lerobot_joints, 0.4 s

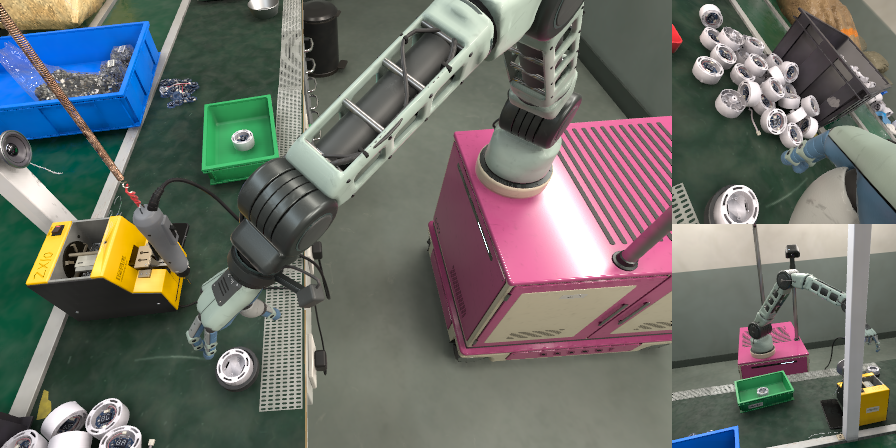R joints -43 34 -5 76 -11 34 22, 887 436 142, 0 0 -100, 91 42 0, 81, tips 12 -10 103, 20 87 105, 5 90 105, -8 34 56, -18 33 50. Camera 746 637 638, 0 -60 -80, -100 6 -4
{"j1.pos": -43.1, "j2.pos": 34.0, "j3.pos": -5.0, "j4.pos": 76.2, "j5.pos": -11.0, "j6.pos": 34.1, "j7.pos": 22.0, "grip.pos": 100, "thumb_x.pos": 12.4, "thumb_y.pos": -10.5, "thumb_z.pos": 103.2, "index_x.pos": 19.8, "index_y.pos": 87.2, "index_z.pos": 105.0, "middle_x.pos": 5.1, "middle_y.pos": 89.8, "middle_z.pos": 105.3, "ring_x.pos": -8.0, "ring_y.pos": 33.9, "ring_z.pos": 55.6, "little_x.pos": -18.0, "little_y.pos": 32.8, "little_z.pos": 49.7}

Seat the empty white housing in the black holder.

{"j1.pos": -45.0, "j2.pos": 29.8, "j3.pos": -5.6, "j4.pos": 79.6, "j5.pos": -11.8, "j6.pos": 35.3, "j7.pos": 23.4, "grip.pos": 100, "thumb_x.pos": 12.5, "thumb_y.pos": -10.6, "thumb_z.pos": 103.4, "index_x.pos": 19.9, "index_y.pos": 88.7, "index_z.pos": 104.5, "middle_x.pos": 5.8, "middle_y.pos": 89.7, "middle_z.pos": 105.9, "ring_x.pos": -8.1, "ring_y.pos": 34.2, "ring_z.pos": 55.3, "little_x.pos": -17.8, "little_y.pos": 32.8, "little_z.pos": 49.7}
